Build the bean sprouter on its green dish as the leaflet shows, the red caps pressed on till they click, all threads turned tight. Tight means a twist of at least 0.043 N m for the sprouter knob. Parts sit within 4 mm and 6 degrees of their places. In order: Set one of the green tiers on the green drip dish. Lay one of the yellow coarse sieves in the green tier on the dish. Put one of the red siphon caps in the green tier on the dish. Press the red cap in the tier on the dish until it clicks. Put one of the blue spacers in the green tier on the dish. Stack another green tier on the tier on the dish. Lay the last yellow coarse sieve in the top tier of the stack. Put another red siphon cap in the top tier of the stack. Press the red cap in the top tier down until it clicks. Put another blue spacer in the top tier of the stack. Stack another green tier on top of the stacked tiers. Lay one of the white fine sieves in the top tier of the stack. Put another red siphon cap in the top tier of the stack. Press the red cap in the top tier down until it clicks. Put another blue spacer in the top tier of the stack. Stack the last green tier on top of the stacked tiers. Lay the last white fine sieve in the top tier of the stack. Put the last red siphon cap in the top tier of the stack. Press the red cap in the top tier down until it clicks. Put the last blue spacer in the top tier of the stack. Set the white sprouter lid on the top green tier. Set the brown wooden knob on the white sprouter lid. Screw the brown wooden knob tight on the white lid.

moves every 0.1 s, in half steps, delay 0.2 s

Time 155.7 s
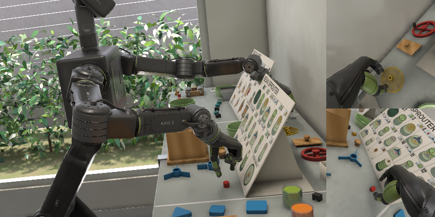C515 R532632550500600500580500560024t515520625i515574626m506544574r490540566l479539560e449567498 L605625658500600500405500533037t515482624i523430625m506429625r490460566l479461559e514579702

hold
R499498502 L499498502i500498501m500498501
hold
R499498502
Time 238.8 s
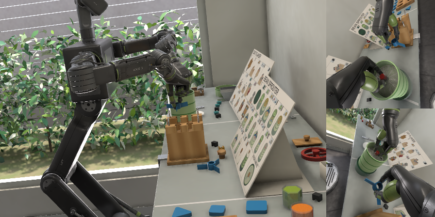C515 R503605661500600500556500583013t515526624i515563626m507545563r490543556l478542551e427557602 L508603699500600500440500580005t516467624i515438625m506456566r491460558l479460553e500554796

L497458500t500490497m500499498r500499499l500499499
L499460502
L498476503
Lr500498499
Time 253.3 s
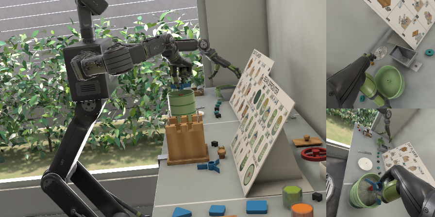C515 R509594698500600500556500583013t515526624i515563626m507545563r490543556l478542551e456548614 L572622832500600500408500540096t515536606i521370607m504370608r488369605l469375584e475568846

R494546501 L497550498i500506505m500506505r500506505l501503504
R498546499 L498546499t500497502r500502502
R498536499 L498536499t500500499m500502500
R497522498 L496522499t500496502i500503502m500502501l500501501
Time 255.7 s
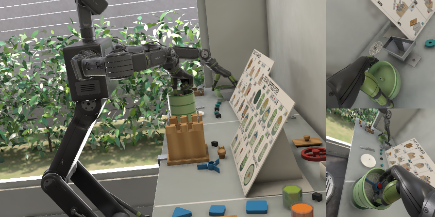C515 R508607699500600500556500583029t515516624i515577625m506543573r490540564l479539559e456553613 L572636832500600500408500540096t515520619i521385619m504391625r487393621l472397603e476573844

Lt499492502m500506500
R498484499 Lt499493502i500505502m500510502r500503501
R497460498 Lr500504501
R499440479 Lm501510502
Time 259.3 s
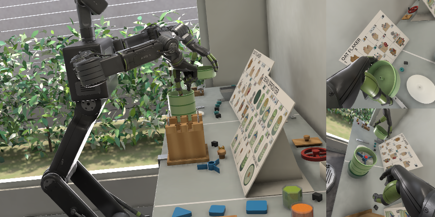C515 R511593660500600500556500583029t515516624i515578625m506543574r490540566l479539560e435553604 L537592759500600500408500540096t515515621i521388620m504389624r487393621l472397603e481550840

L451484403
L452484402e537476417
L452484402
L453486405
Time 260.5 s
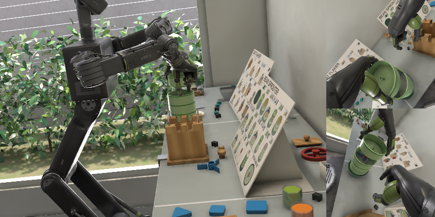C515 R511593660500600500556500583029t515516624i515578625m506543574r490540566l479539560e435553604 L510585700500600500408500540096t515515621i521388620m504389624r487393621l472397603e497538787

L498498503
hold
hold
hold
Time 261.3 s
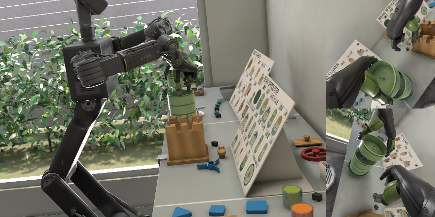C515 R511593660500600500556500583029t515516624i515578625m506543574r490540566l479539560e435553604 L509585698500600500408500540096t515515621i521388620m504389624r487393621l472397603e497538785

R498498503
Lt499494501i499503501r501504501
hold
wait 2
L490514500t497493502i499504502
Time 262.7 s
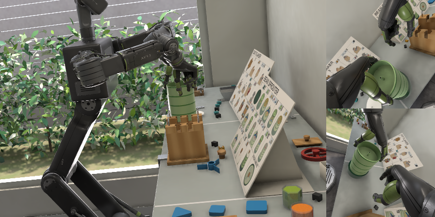C515 R511593661500600500556500583029t515516624i515578625m506543574r490540566l479539560e435553604 L507595698500600500408500540096t516515621i520388620m504389624r487393621l472397603e498543784

hold
Lt498494501i500503501m501509502r500503501l500499500
Lt499498501i500501501m500503501r500501500
Lt500501499i500499499m500499499r500499499
Lt500503498i500497498m500497498r500497498l500498499
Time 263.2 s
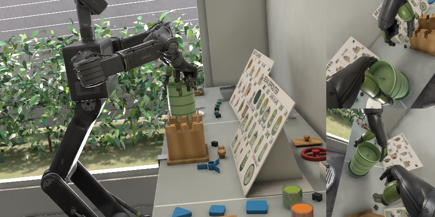C515 R511593661500600500556500583029t515516624i515578625m506543574r490540566l479539560e435553604 L507595697500600500408500540096t516515621i521388620m504389624r487392621l472396603e498543784

Lt500504497i500495496m500495496r500495497l500496497
Lt500510493i500489492m500490492r500488493l501490492
Lt500509495i500494496m500492494r500491494
Lt497506497i500499500m500496497r500493495
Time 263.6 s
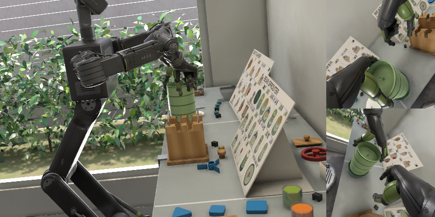C515 R511593661500600500556500583029t515516624i515578625m506543574r490540566l479539560e435553604 L507595697500600500408500540096t516520618i521384617m504385621r487388618l472394601e498544784

L498494503t499503498i500502502
L499482502
L499466502
L498452503l499496497
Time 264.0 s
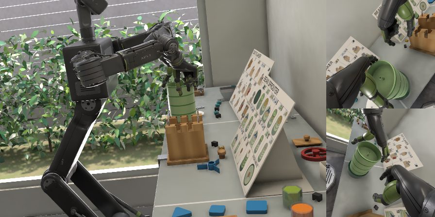C515 R511593661500600500556500583029t515516624i515578625m506543574r490540566l479539560e435553604 L507595698500600500408500540096t514526615i521380615m504379616r487379612l473388597e498543784

L498444503
L499452502l499496497e491468498
L499466502l499497497e492476494
L498482503501500498500e496492495
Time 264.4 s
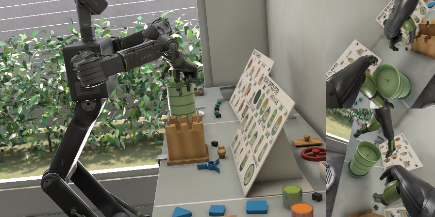C515 R511593661500600500556500583029t515516624i515578625m506543574r490540566l479539560e435553604 L507585698500600500408500540096t515526615i521380615m504379616r487379612l472385594e497539784

hold
hold
hold
hold
L507500523
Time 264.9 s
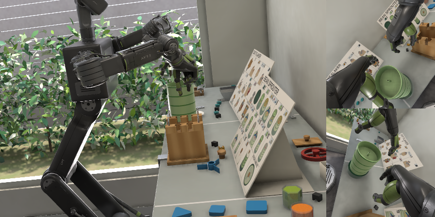C515 R511593661500600500556500583029t515516624i515578625m506543574r490540566l479539560e435554604 L507582698500600500408500540096t515526615i521380615m504379616r487379612l472385594e496536784

L520502546500502500500
L532504570
L539504586499504502500
L543504594e492514595
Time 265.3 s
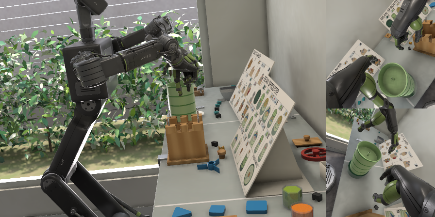C515 R511593660500600500556500583029t515516624i515578625m506543574r490540566l479539560e435553604 L510582702500600500408500540096t515526615i521380615m504379616r487379612l472385594e497537789

L543506594500504500500
L543504592
L543506592500504500500
L543506594500504500500
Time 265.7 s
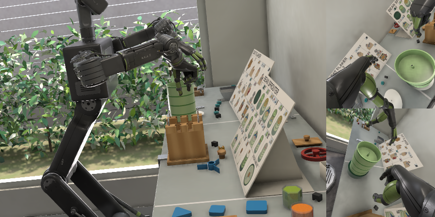C515 R511593661500600500556500583029t515516624i515578625m506543574r490540566l479539560e435553604 L521584724500600500410500543096t515526615i521380615m504379616r487379612l472385594e495541810

L545506596
L545504596500502500500e464514569
L544504593500504500500
L544504593500504500500
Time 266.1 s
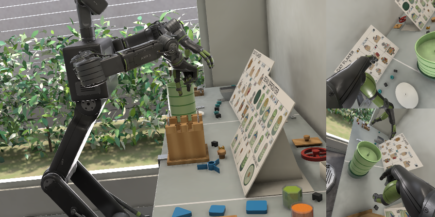C515 R511593661500600500556500583029t515516624i515578625m506543574r490540566l479539560e435553604 L531585745500600500411500545096t515526615i521380615m504379616r487379612l472385594e489546828

L543506594500504500500
L543506594
L544506593500502500500
L544508593500504500500e472508529
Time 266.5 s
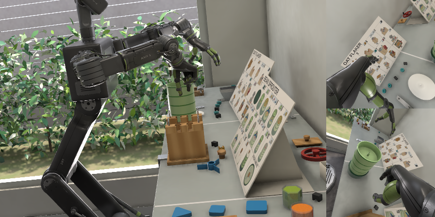C515 R511593661500600500556500583029t515516624i515578625m506543574r490540566l479539560e435553604 L541587765500600500412500548096t515526615i521380615m504379616r487379612l472385594e481550840

L546508591
L548514588501504498500
L552522583
L557534577501504498500
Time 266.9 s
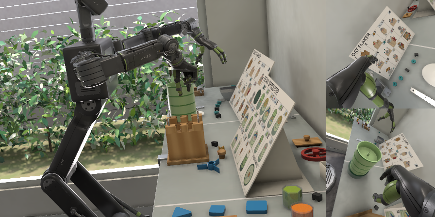C515 R511593661500600500556500583029t515516624i515578625m506543574r490540566l479539560e435554604 L551589785499600500413500550096t515526615i521380615m504379616r487379612l472385594e475553847

L558544568
L560552559500504500500
L562558551498504499500
L560562539500504497500
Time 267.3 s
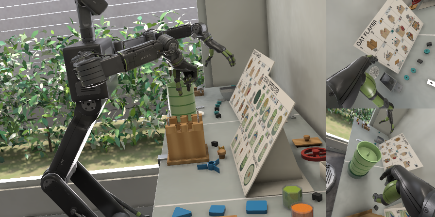C515 R511593661500600500556500583029t515516624i515578625m506543574r490540566l479539560e435554604 L564598802499600500415499552096t515526615i521380615m504379616r487379612l472385594e476557847

L555562533
L543550523501502498500
L527532514
L512514507
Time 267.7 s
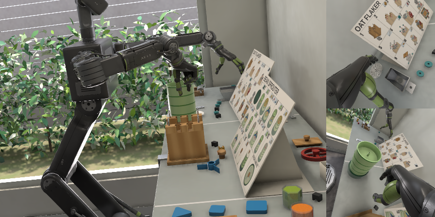C515 R512593661500600500556500583029t515516624i515578625m506543574r490540566l479539560e435554604 L577612810499600499416500554096t515526615i521380615m504379616r487379612l472385594e483564838

hold
hold
hold
hold
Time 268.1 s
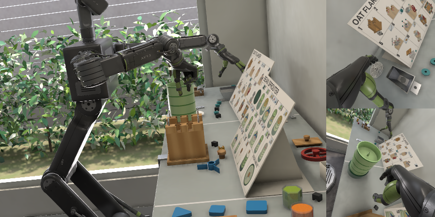C515 R511593661500600500556500583029t515516624i515578625m506543574r490540566l479539560e435554604 L580615811500600500416500555096t515526615i521380615m504379616r487379612l472385594e487566833

Lt500500501i501502502m500501501r500501501
Lt503496504i502506505m501505503r500523506l500504503
Lt500491506i502511507m502510506r501562494l502534512
Lt501488506i502510506m502512507r502573467l505567495
Lt501491505i501509505m502510506r502551451l506566464
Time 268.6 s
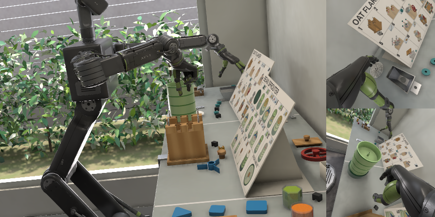C515 R511593661500600500556500583029t515516624i515578625m506543574r490540566l479539560e435554604 L580615811500600500416500555096t516524617i522384618m504382618r487395617l473389598e487566833

Li501504502r501518464l505537457
Lt499498501r501503483l501507472
Lt498499500m500501500l500500492
Ll501500498
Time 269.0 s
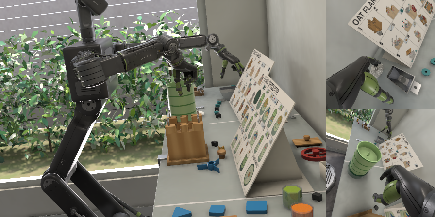C515 R511593661500600500556500583029t515516624i515578625m506543574r490540566l479539560e435554604 L580615811500600500416500555096t517513623i524394624m507393625r489459570l479462567e487566833

Lr500500498l501500498 B503500500
Lr500500499 B512500500
Ll500500498 B524500500
B535501500
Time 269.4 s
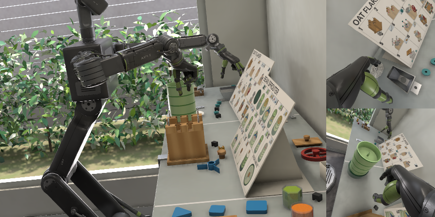C515 R512593661500600500556500583029t515516624i515578625m506543574r490540566l479539560e435554604 L580614811500600500416500555096t515512623i524394624m507394625r490460567l479461562e487566833

Ll500500499 B543501500
B547501500
B546501500
B543501500
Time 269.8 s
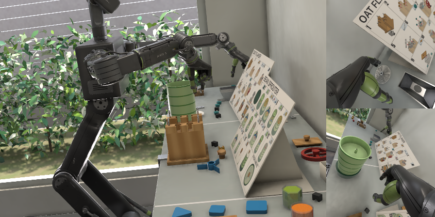C515 R525593660500600500556500583029t515516624i515578625m506543574r490540566l479539560e450554603 L594614811500600500416500555096t515512623i524394624m507394625r490460566l479461560e501566832

B537500500
B528500500
B516500499
hold
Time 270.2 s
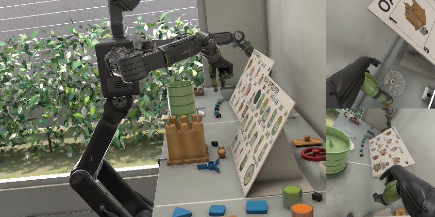C515 R546593660500600500556500583029t515516624i515578625m506543574r490540566l479539560e468554602 L615615810500600500416500555096t515512623i524394624m507394625r490460566l479461560e520566832

hold
hold
hold
hold
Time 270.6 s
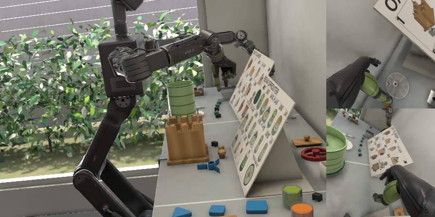C515 R548592659500600500556500583029t515516624i515578625m506543574r490540566l479539560e471554602 L617614810500600500416500555096t515512623i524394624m507394625r490460566l479461560e524566832

hold
hold
hold
hold
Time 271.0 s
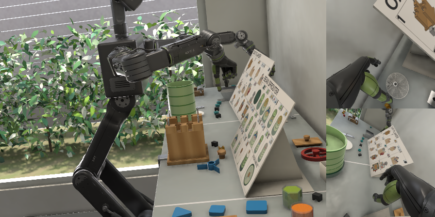C515 R549593659500600500556500583029t515516624i515578625m506543574r490540566l479539560e472554602 L618615809500600500416500555096t515512623i524394624m507394625r490460566l479461560e524566831

hold
hold
hold
hold
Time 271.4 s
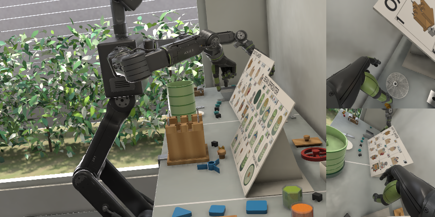C515 R549593659500600500556500583029t515516624i515578625m506543574r490540566l479539560e472554602 L618615810500600500416500555096t515512623i524394624m507394625r490460566l479461560e524566831

hold
hold
L494506501t500482502i500517502m500512500
L493516502
L493520502t500485501i500513500m500512500
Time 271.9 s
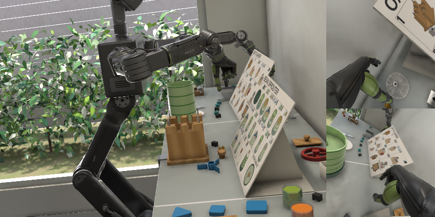C515 R549593659500600500556500583029t515516624i515578625m506543574r490540566l479539560e472554602 L618615809500600500416500555096t515512623i524394624m507394625r490460566l479461560e524566831

L493520502t500489500i500510500m500512500
L492522504t500488500i500511500m500512500
L492524504t500487500i500512500m500512500
L492526501t500489500i500511500m500512500
